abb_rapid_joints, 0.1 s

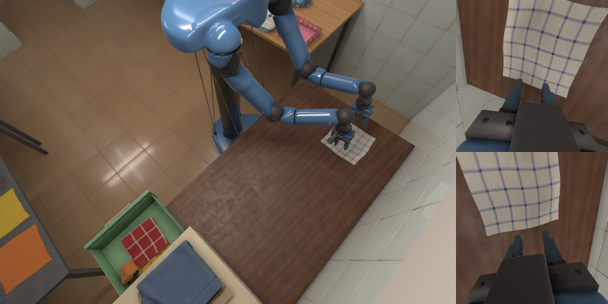R joints -19 32 76 -5 -93 -65, 648 -36 91, 28 1 -96, 95 -12 28, 43. L joints -6 31 77 3 -93 -91, 669 136 92, 27 -9 -96, -95 12 -28, 40. Torso joints 646. Base. Camera 551 -777 1232, -30 30 -90, 82 57 -8
T_ROB_R: MoveAbsJ [-19.4,31.9,76.3,-5.0,-92.6,-64.6], vmax, fine, tool0;
T_ROB_R: g_MoveTo 42.6;
T_ROB_L: MoveAbsJ [-6.4,31.3,77.5,3.4,-92.7,-90.8], vmax, fine, tool0;
T_ROB_L: g_MoveTo 40.3;
Set_torso [646.4];
Set_base [0.0,0.0,0.0];

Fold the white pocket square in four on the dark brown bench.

T_ROB_R: MoveAbsJ [-19.0,38.2,62.7,-2.0,-91.9,-62.5], vmax, fine, tool0;
T_ROB_L: MoveAbsJ [-5.4,38.2,62.8,3.3,-92.2,-93.9], vmax, fine, tool0;
